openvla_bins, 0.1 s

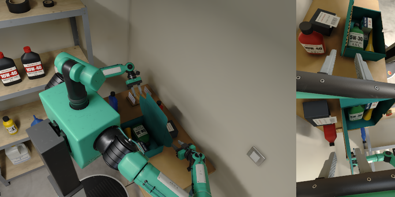R 174 281 1339, -47 -27 84, -87 31 -38, 40. L -75 -33 1633, 32 95 2, -86 31 -40, 40. Base. Camera 1406, 8 -69 -72

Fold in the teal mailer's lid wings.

123 125 138 128 128 128 94 132 139 129 128 128 128 94 128 128 128
